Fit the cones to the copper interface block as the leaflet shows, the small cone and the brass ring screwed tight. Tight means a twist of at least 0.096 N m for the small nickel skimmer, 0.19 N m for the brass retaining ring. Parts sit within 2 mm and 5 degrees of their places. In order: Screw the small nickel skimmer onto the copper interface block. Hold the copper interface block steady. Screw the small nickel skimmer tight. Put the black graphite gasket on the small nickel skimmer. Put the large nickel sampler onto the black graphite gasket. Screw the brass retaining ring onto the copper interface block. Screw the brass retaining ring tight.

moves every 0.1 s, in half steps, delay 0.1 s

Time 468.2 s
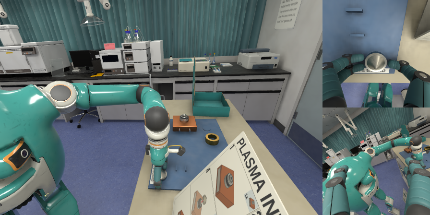C526 R426526270504508600592539493126t500425646i512574647m488574647e372576212 L496611341500600500487500401046t500531630i512468631m488468631e477561413

Li500505500m500505500
Li500505500m500505500
Li500505500m500505500
Lt500497499i500501500m500501500
Lt500495498i500501499m500501499
Lt500494498i500502499m500502499
hold
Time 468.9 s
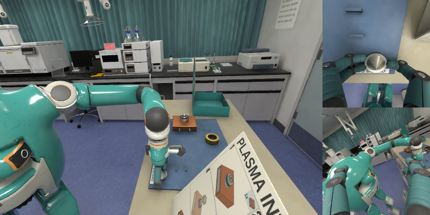C526 R426526270504508600592539493126t500425646i512574647m488574647e372576212 L496611340500600500487500401040t500529629i512472630m488472630e477561413

L498502499
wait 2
L498494499
L500486500500498500500
L506474513500488500500
L513468532500474500500
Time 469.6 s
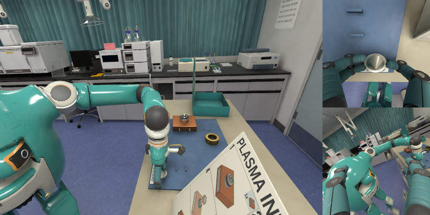C526 R426526270504508600592539493126t500425646i512574647m488574647e372576212 L496610340500600500489500401039t500528629i512472630m488471630e478561413

L525464561500458500500
L535464586502446501500
L542464602502440501500
L543466608500440500500
L543468608500440500500
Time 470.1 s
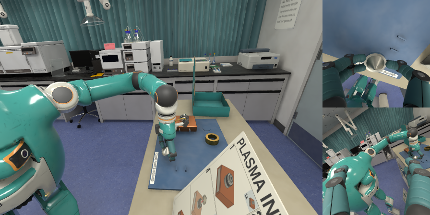C526 R426526270505508600592539493126t500425646i512574647m488574647e372576212 L504600361500600500534500406039t500528629i512472630m488471630e471548426

L543470605502442501500
L544470606502442501500
L544470606502442501500
L543472608503440499500
L543474608501440498500
